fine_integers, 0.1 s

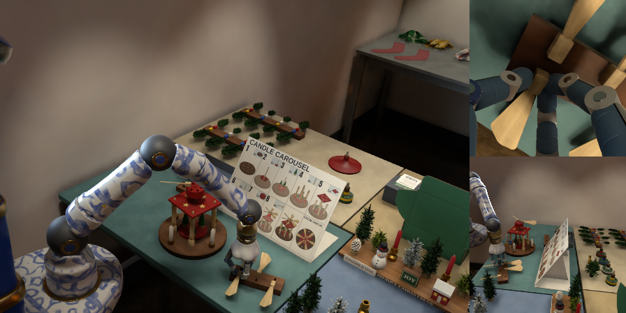R 468 -308 780, 5 1 -100, 35 -94 0, 7, tips 0 -23 146, 6 2 147, -5 2 147. Base. Camera -565 -992 1937, 69 51 -51, 63 -77 9
46806,-30770,77958,-30870,-5524,-762,715,0,-2289,14591,615,187,14714,-505,193,14718,0,0,0

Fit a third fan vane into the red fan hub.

46808,-30754,77974,-30862,-5526,-765,655,0,-1528,14321,-680,-404,13931,766,-483,13929,11,9,0
